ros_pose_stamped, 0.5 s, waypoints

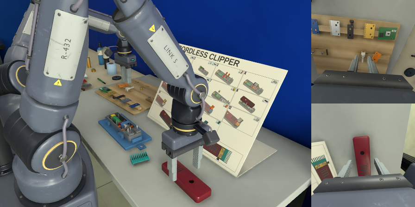R 348 -298 40, 0 0 -100, -100 2 0, 68. L 514 307 67, -1 0 -100, -11 99 0, 26. Base. Camera 17 -665 469, 50 74 -44, 82 -57 -3
right_pose: {position: {x: 0.3484, y: -0.2980, z: 0.0404}, orientation: {x: 0.700, y: -0.714, z: 0.001, w: 0.001}}
right_gripper: {position: 0.0677}
left_pose: {position: {x: 0.5143, y: 0.3067, z: 0.0669}, orientation: {x: 0.053, y: -0.999, z: 0.002, w: 0.004}}
left_gripper: {position: 0.0257}
base: {forward: 0.0000, left: 0.0000, turn_left: 0.000}

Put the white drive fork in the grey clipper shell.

right_pose: {position: {x: 0.3484, y: -0.2981, z: 0.0404}, orientation: {x: 0.700, y: -0.714, z: 0.001, w: 0.001}}
left_pose: {position: {x: 0.5152, y: 0.3080, z: 0.0380}, orientation: {x: 0.048, y: -0.999, z: -0.001, w: 0.000}}
